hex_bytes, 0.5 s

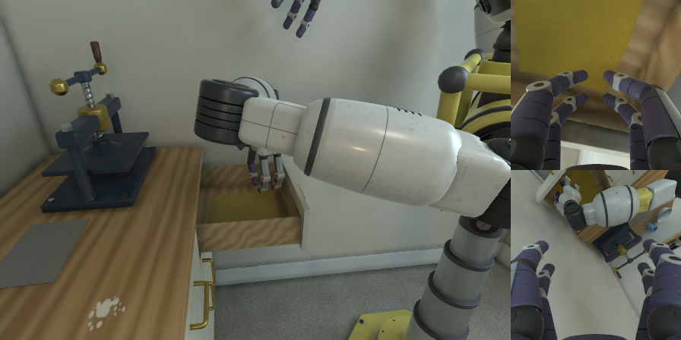R 87 -10 1030, -56 82 -8, -41 -36 -84, 202, tips 29 -117 235, 29 116 235, -29 116 235, -29 -116 235. L 30 602 1041, 0 100 -1, -39 1 92, 33, tips 30 28 234, 29 -30 234, -29 -31 234, -29 29 234. Camera 1350, -1 46 89, 100 1 0

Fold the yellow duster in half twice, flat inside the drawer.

7FF7FD7FF8008008010008008008008008008008008008008008008007F9823870801806805D4180081D8048007EC80D8007F180D80081980D
